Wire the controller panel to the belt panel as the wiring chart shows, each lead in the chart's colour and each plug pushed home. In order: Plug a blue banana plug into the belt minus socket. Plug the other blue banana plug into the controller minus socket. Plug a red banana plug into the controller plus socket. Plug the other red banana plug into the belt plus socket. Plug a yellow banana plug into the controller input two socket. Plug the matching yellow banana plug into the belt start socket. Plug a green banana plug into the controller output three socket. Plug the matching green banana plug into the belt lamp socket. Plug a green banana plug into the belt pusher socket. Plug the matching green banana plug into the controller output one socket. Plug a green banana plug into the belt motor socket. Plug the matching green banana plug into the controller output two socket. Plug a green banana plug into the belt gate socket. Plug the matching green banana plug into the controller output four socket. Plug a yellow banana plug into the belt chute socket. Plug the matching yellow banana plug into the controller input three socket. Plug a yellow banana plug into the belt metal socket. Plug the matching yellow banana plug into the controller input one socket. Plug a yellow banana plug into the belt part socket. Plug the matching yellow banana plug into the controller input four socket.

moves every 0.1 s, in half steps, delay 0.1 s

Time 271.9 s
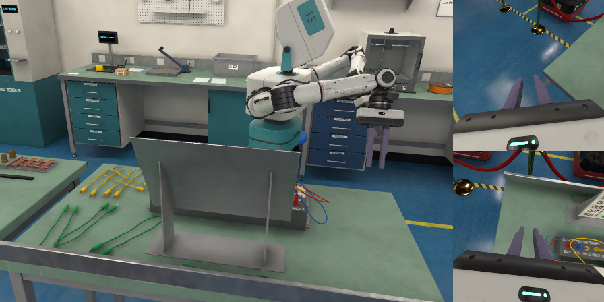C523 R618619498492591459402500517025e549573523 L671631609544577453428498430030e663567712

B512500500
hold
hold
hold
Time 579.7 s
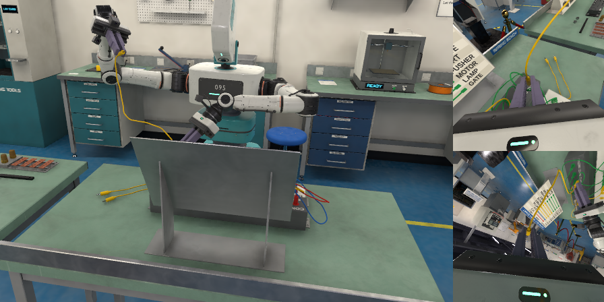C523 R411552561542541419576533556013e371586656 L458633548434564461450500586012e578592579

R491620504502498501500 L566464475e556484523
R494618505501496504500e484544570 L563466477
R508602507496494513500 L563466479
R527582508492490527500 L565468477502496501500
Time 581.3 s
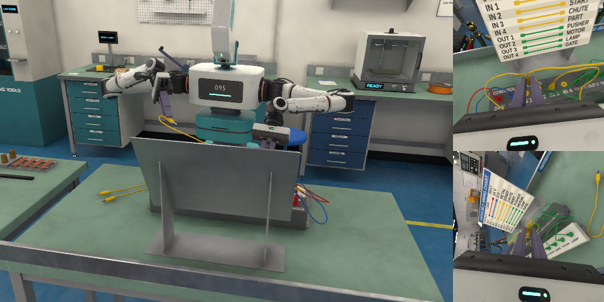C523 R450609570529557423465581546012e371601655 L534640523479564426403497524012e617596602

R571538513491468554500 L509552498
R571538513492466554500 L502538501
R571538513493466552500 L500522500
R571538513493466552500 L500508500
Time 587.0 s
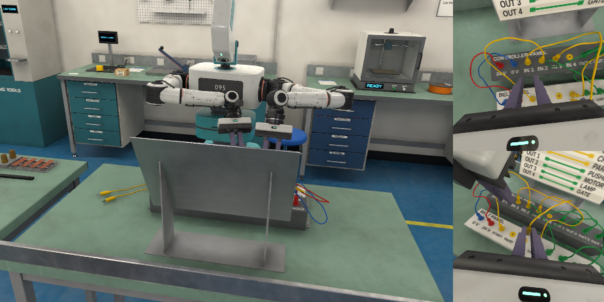C523 R515648562513569429402500482013e431594609 L541644542492592461401498515027e614593600

R506558495 L507416525520500495500e484460491
R502540499 L511408514509500498503e487464496
R501526502 L527416514e502474509
R501512502 L546432520
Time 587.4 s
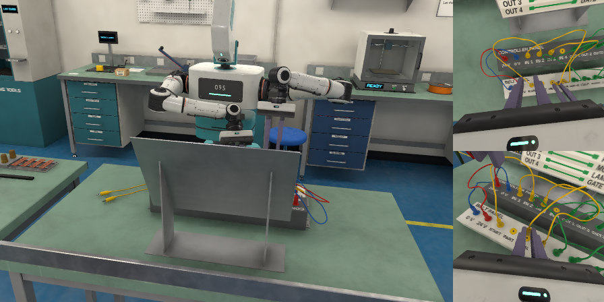C523 R517660562514569429402500482013e433601609 L544624547494596472401498515028e611584599

R500506500 L552454522
R500502500 L542474519
L526490510
L511498505
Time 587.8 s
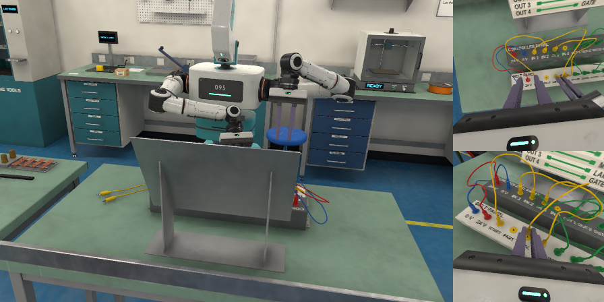C523 R517660562514569429402500482013e433602609 L553617551494596472401498515030e616584603

hold
L500500500
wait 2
L500500500
hold
R498502501
R497504503
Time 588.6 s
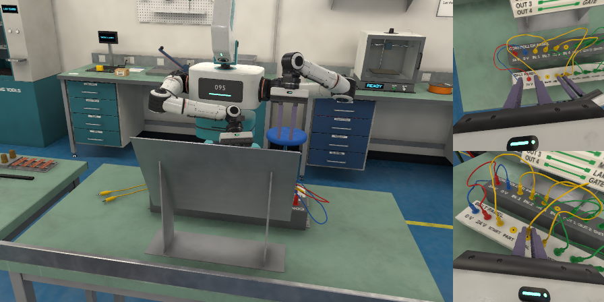C523 R517660562514569429402500482012e433602609 L553617552494596472401499515030e616584604

R498508501
R500510500
R500510500
R500510500
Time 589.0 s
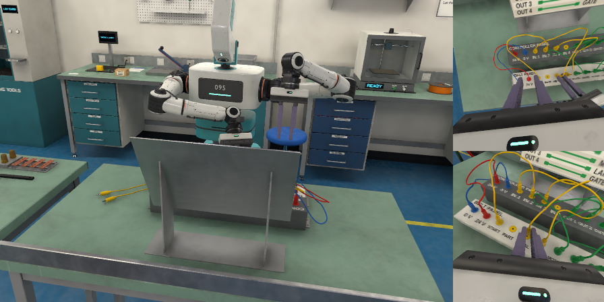C523 R516662562514569429402501482012e433603609 L553617552494596472401499515030e616584604

R500510500
R500512500
R500514500
R500516500
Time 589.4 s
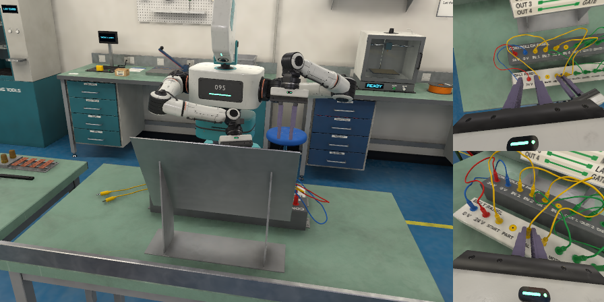C523 R516664562514568428402501482012e433604609 L553617552494596472401499515030e616584604

R500514500
R500516500
R500520500
R500522500
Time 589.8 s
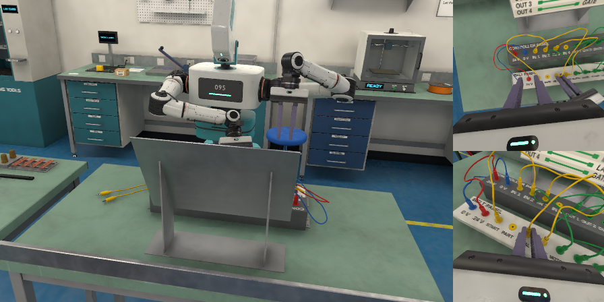C523 R516666562514568428402500482012e433605609 L553617552494596472401499515030e616584604

R500522500
R500524500
R501502498502500501500
hold
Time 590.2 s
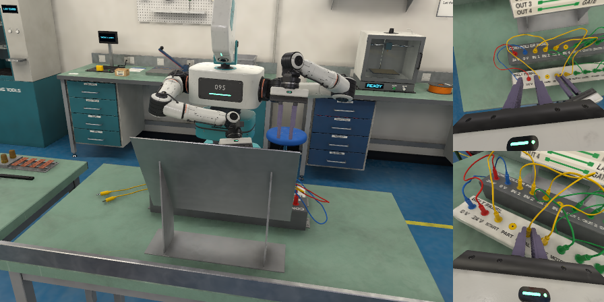C523 R516666562514567427402500482013e434606609 L553617552494596472401499515030e616584604

R500502500
hold
hold
hold
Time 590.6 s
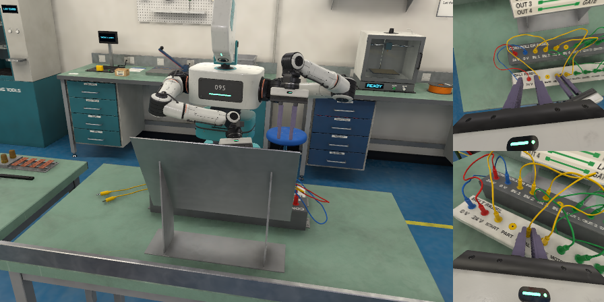C523 R516666562514568428402500482013e434606609 L553617552494596472401499515030e616584604

R500502500502500501514
hold
hold
hold
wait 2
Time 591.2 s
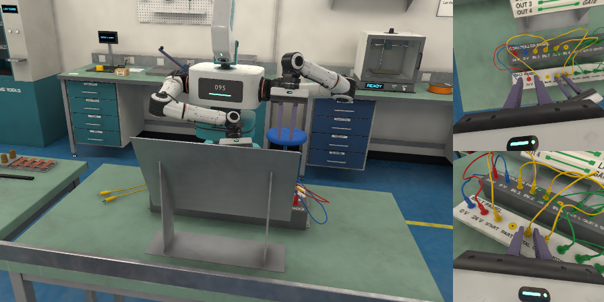C523 R516667562513568428402500482027e434606609 L553617552494596472401499515030e616584604

R499496502502500501500
R497492510508500500500
R496484520514500502500
R492472533524500505500
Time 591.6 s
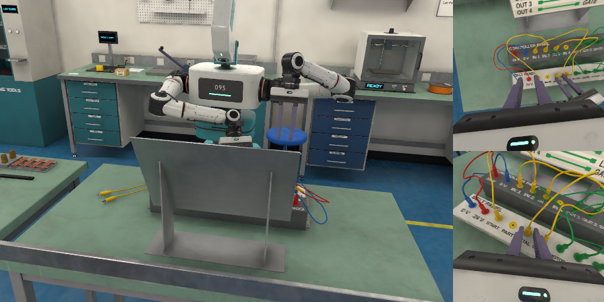C523 R516665563513571431402501482027e433605609 L553617552494596472401499515030e616584604

R491464545534500506500
R490458555541500508500
R488456563547500510500
R484448562549498512500
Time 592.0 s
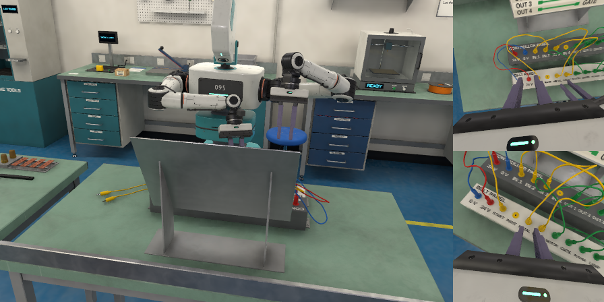C523 R513656576508590456402500482027e433597609 L553617552494596472401499515030e616584604

R478440554544492515503 L494500500500502500500
R463430533528482519500 L477500501499510502500
R445430511512472522500 L452498500500520506500
R421446493503466524500e458444515 L418496503501532511500
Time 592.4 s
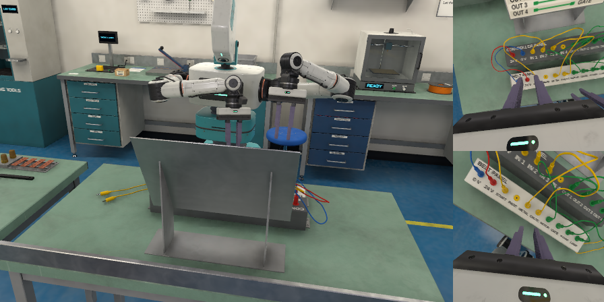C523 R507643583501597476404494472030e434591609 L550617552492596473402497520030e616584603

R403466482501462525500e442448520 L393494504500542515500
R388484476501460525500e433470522 L378494504497548518500
R381494473500458527500e425476528 L374494505495550517500
R376498474500458527500e423470536 L374492505492548519500
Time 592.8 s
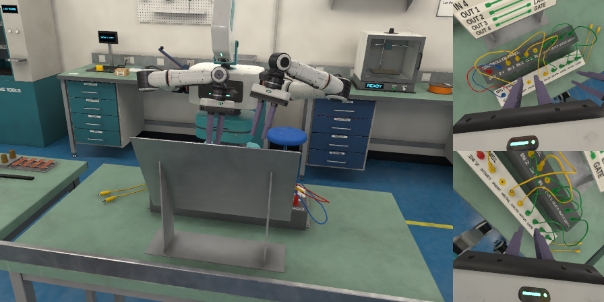C523 R482637578488596475423475442030e418580614 L523616552471593478417487554030e606582594

R376500476502458528500e426476539 L373492507492548521500
R376500474504458528500e433492537 L374492505489548522500
R375498472506458531500 L374490505485548523500
R374498474507458531500 L374490505483546524500
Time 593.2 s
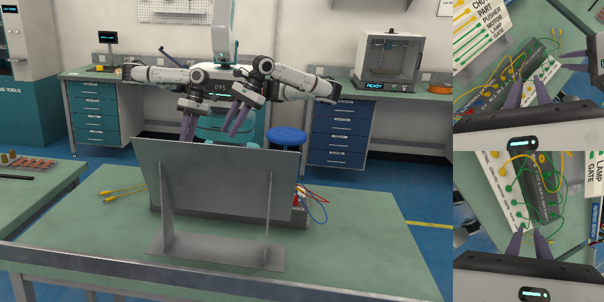C523 R458636573479594472447465423030e405577621 L498614553454587485441482579030e597583588

R376498476510458530500 L373490507483544524500
R376498474510460530500 L374490505480544525500
R377500472509460532500 L376490503478542525500e436524475
R382506476511460532500 L382490503478538527500e437522479
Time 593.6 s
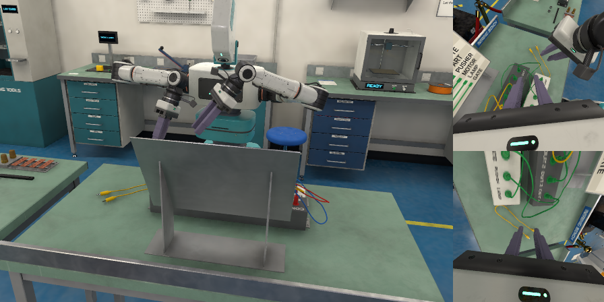C523 R427636566466589469487463408030e390578632 L467612555434575494478489597030e579588579

R390518478512462531500 L394490504478534525500
R402542480514464529500 L422492502482524518500
R414566481516464532500 L452494500488514511500
R423582484516464532500 L480496498494506507500
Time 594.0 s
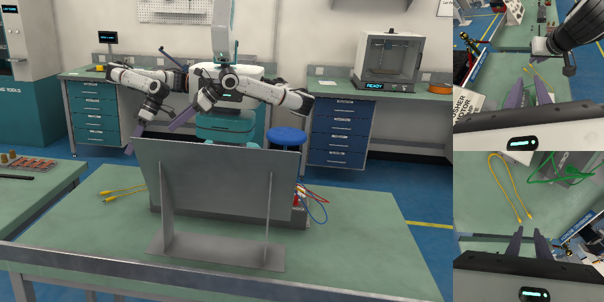C523 R407643562457584467517472406030e384581637 L450610555425566499497499600030e570592577

R427590485516466530500 L496500499
R429590485518468530500
R437582486517470528500
R455560489513478520500
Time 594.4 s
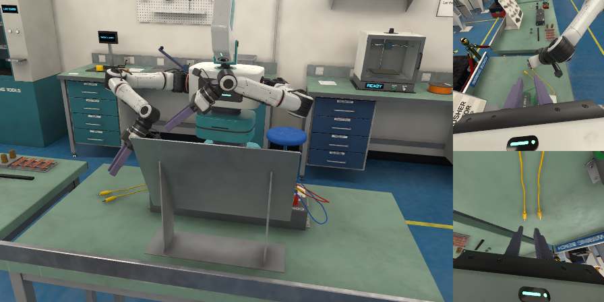C523 R390664558446577465548494412030e381590638 L449610555423564499498500600030e568593577

R473536494507486512500 L500500500
R488516497502492507500
R496506499
hold
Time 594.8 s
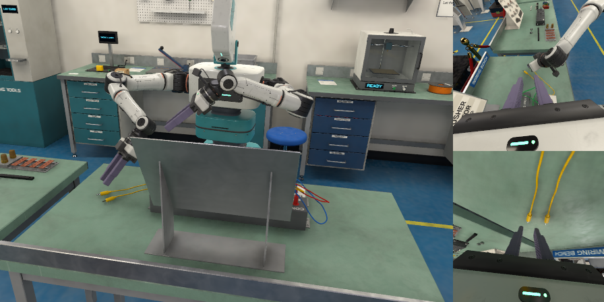C523 R386669558443574464554500416030e381592638 L449610555423564499498500600030e568593577

hold
R501508502500502500500
R503518503500504500500
R503532505500506500500
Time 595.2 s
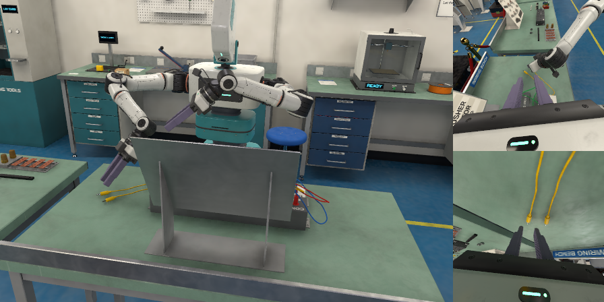C523 R386671558443574464553500415030e381592637 L449610555423564499498500600030e568593577

R503538505501506498500
R503536503501504498500
R502530501500502500500
R500520500
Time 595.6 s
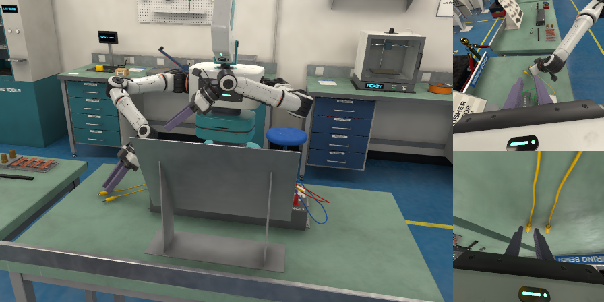C523 R387678559442575467550500413030e383596635 L449610555423564499498500600030e568592577

R500512500
hold
R500500500500500500470
hold
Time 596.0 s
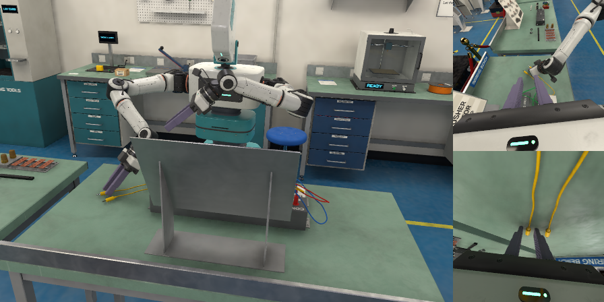C523 R387680559442574467550500413030e384598634 L449610555423564499498500600030e568592577

hold
hold
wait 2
R499498502
R499486502
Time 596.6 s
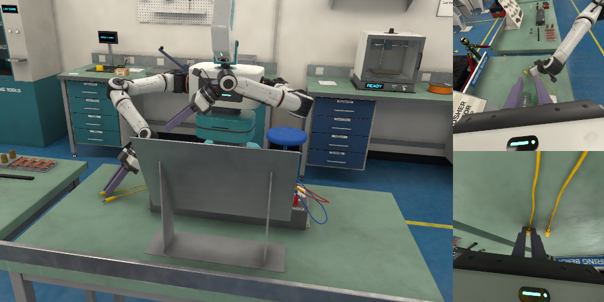C523 R387680559442574467550500413013e384598634 L449610555423564499498500600030e568593577

R500470500
R503442503498498501500
R504416509494496505500
R506394516490494507500
